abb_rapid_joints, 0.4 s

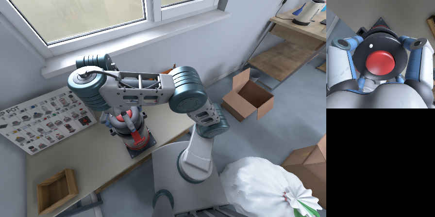R joints 31 -121 28 62 85 90 68, 280 285 326, 0 0 -100, 45 -90 0, 123, tips 0 -72 157, 72 0 158, 0 71 158, -72 0 158. Torso joints 584. Base. Camera 8 153 783, 53 -8 -84, -14 -99 0
MoveAbsJ [31.3,-120.9,27.8,62.3,84.7,89.8,68.4], vmax, fine, tool0;
g_MoveTo 123.2;
Set_thumb [0.0,-71.5,157.2];
Set_index [71.9,0.0,157.8];
Set_middle [0.0,70.7,157.9];
Set_ring [-71.6,0.0,157.8];
Set_torso [584.3];
Set_base [0.0,0.0,0.0];

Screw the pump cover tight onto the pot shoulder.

MoveAbsJ [31.9,-121.3,28.3,61.7,84.8,89.8,68.1], vmax, fine, tool0;
g_MoveTo 134.3;
Set_thumb [0.0,-79.9,157.2];
Set_index [80.2,0.0,157.7];
Set_middle [0.0,79.2,157.9];
Set_ring [-80.2,0.0,157.8];
Set_base [0.2,0.0,0.0];
